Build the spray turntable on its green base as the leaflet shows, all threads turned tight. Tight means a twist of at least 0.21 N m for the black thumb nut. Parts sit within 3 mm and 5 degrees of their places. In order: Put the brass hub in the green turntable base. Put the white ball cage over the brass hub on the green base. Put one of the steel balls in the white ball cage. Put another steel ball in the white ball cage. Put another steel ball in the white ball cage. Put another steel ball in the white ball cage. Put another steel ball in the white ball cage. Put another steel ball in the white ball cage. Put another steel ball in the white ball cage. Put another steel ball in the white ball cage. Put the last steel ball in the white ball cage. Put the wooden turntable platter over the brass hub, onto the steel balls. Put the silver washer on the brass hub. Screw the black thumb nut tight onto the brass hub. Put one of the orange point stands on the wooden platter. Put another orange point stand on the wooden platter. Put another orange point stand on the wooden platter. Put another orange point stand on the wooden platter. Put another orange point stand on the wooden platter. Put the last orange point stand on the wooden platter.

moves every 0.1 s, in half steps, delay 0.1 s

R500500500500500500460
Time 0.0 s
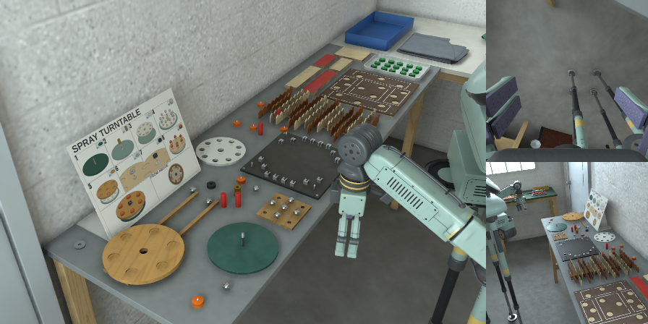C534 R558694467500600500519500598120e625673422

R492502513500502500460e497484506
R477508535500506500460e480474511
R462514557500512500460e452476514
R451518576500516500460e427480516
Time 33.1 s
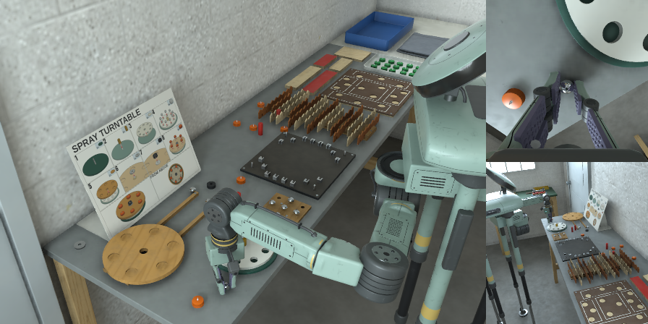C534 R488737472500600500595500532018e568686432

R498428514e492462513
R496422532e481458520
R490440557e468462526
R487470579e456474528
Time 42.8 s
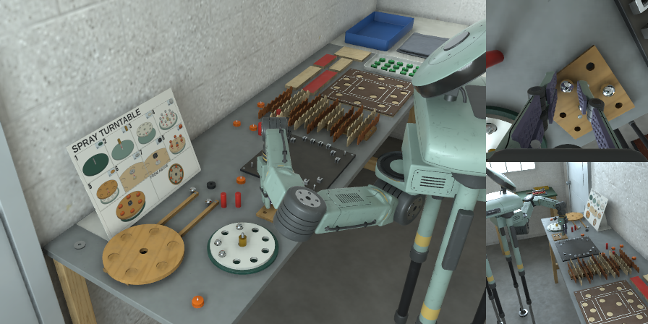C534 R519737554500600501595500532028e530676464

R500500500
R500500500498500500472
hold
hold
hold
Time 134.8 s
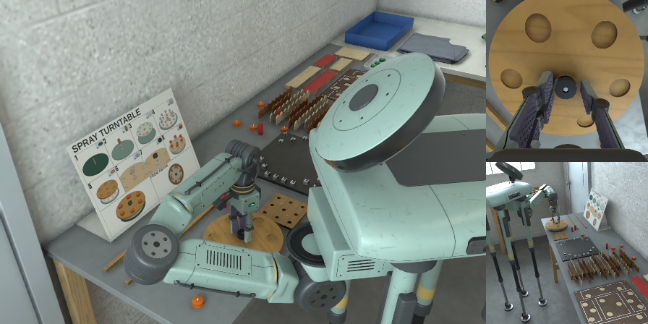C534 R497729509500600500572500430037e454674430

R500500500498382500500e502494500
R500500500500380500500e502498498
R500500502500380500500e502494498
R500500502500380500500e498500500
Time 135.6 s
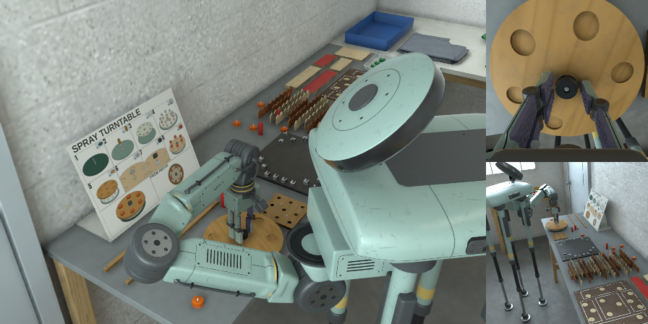C534 R497729509500600500554500584037e455673429

R500500500500382500500e500502500
R498500500500382500500e502496498
R498500500500386500500
R498500500500404500500e507484495
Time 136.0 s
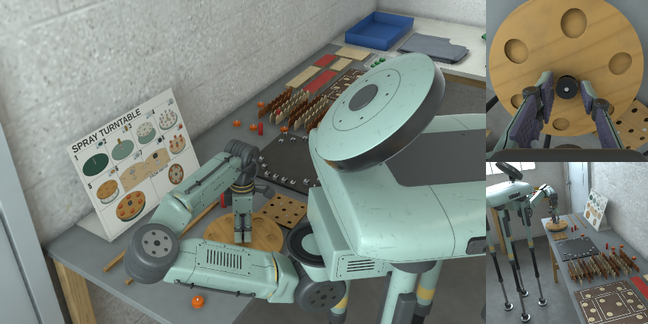C534 R497729509500600500462500592037e456671429

R500500498500432500463e498506500
R500500500500464500500
hold
hold
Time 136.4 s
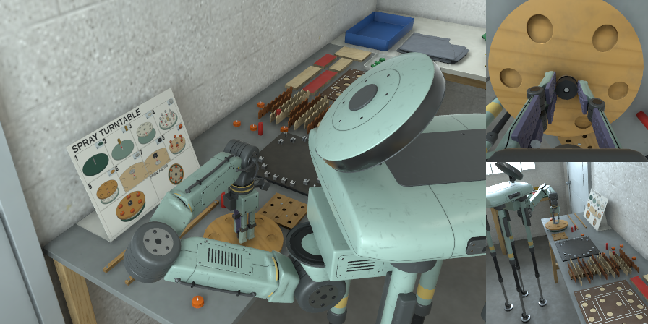C534 R497729509500600500442500581029e456671429

hold
hold
R500500500500504500500
R500500500500524500500
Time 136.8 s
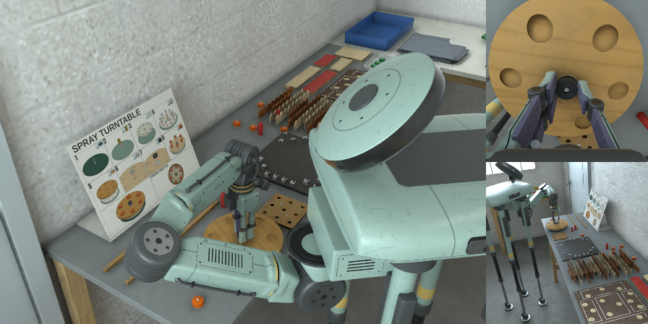C534 R497729509500600500443500582028e456671429

R500500502500550498500
R500500502500582498500
R502500502500606500500
R502500500500616500500e483550522
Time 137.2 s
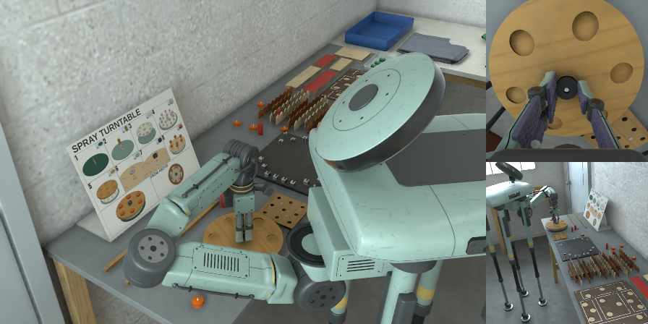C534 R497729509500600500495500600028e452681432

R502500500500620500500e491526509
R502500500502618500500e498508502
R502500500502620500500e498504498
R502500498500616498500e502496498
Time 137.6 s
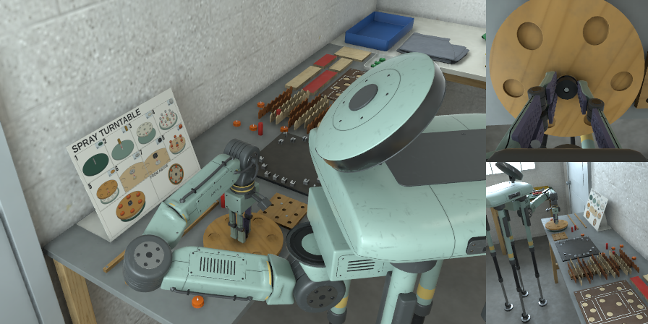C534 R497729509500600500582500558028e451684434

R502500498500616500500e500502500
R502500498500618500500e499504504
R500500498500620500500e502494498
R500500498500620500500e500502500
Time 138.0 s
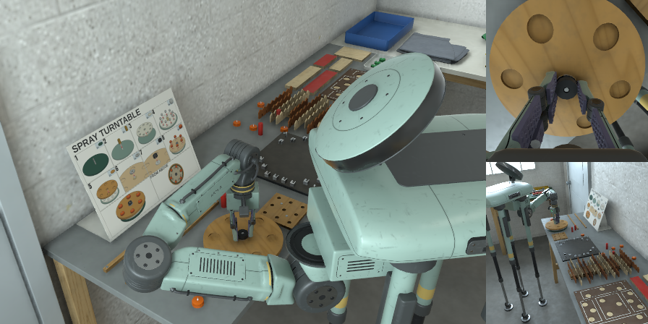C534 R497729509500600500599500484028e451684433

R500500498500618500500e500504502
R500500498500620500500e503492496
R500500498500620500500e499502496
R500500498500618500500e500502500
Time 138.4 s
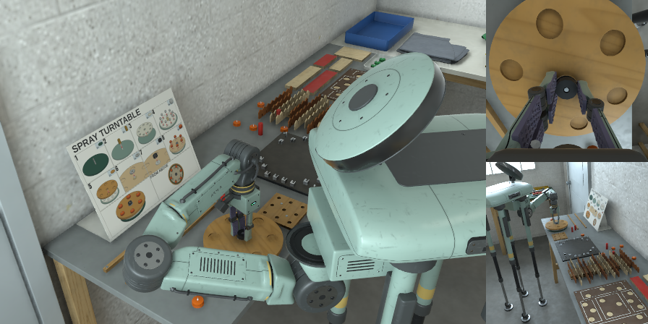C534 R497729509500600500550500413028e451684433

R500500498500616500500e502494498
R498500498500618500500e498506498
R498500498500620500500e500502498
R498500498500620500500e501498496
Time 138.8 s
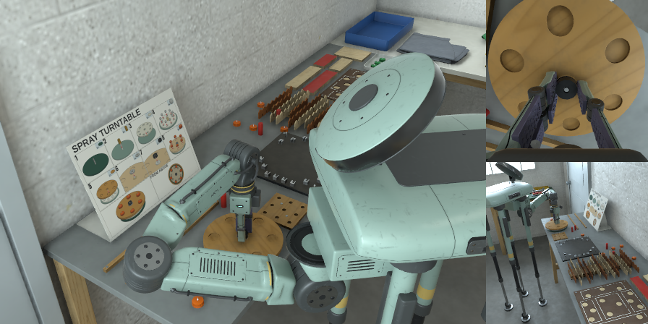C534 R497729509500600500465500406028e451684433

R498500498500618500500e498504498
R498500498500616500500e500500498
R498500500500620500500e496512501
R498500500500618500500e498504500
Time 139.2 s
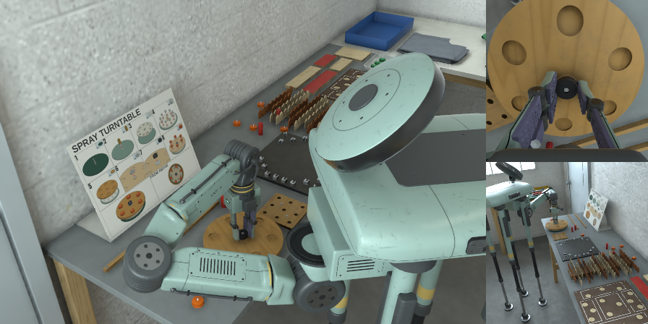C534 R497729509500600500405500467028e450685433

R498500500500614500500e496514503
R498500500500592500500
R498500500500570500500e492532511
R498500500500538500500
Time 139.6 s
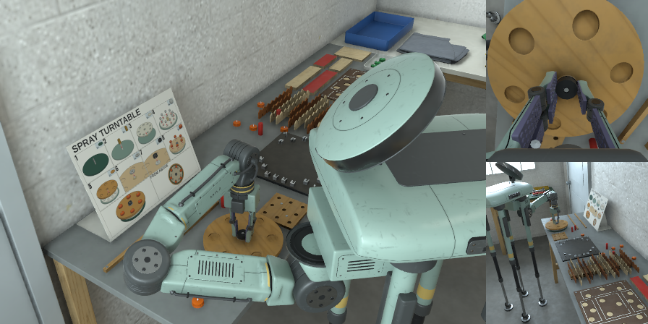C534 R497729509500600500407500536028e449690435

hold
hold
R498500500500500500510
R498500500500498500509
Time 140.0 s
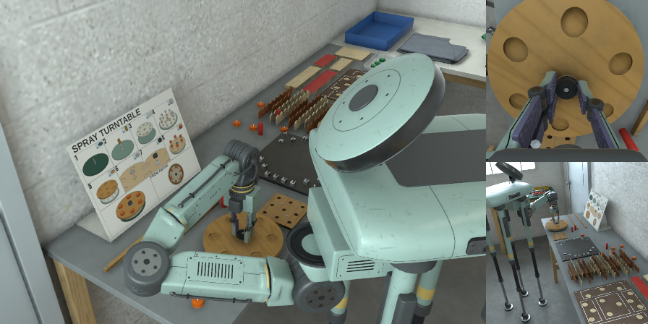C534 R497729509500600500409500542029e449690436

hold
hold
R502500500500496500500
R500500500500476500500
